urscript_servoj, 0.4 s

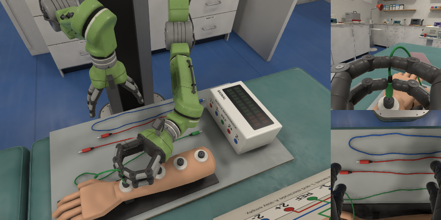R joints -15 -50 88 75 119 149 44, 369 -120 140, 0 0 -100, 0 100 0, 126, tips 18 -74 147, 18 74 147, -18 74 147, -18 -74 147. L joints -19 13 10 62 111 -50 4, 615 -159 156, 49 -87 2, -87 -49 1, 0, tips 18 11 132, 18 0 130, -18 -4 131, -18 16 131. Torso joints 635. Base. Camera 827 -140 612, -60 24 -76, 37 93 0
servoj([-0.2632, -0.8693, 1.5363, 1.3083, 2.0731, 2.6051, 0.7659]) # right
rq_move(0) # right
set_thumb([0.018, -0.074, 0.147]) # right
set_index([0.018, 0.074, 0.147]) # right
set_middle([-0.018, 0.074, 0.147]) # right
set_ring([-0.018, -0.074, 0.147]) # right
servoj([-0.3235, 0.2205, 0.1661, 1.0881, 1.9338, -0.8640, 0.0731]) # left
rq_move(255) # left
set_thumb([0.018, 0.011, 0.132]) # left
set_index([0.018, 0.000, 0.130]) # left
set_middle([-0.018, -0.004, 0.131]) # left
set_ring([-0.018, 0.016, 0.131]) # left
set_torso([0.635])
set_base([0.000, 0.000, 0.0000])

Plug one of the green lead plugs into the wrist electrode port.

servoj([-0.2614, -0.8646, 1.5369, 1.3022, 2.0733, 2.6056, 0.7639]) # right
servoj([-0.3230, 0.2538, 0.1278, 1.0406, 1.9872, -0.8738, 0.0043]) # left
set_thumb([0.018, -0.010, 0.115]) # left
set_index([0.018, 0.027, 0.104]) # left
set_middle([-0.018, 0.026, 0.105]) # left
set_ring([-0.018, -0.015, 0.108]) # left
set_base([0.000, 0.000, 0.0001])
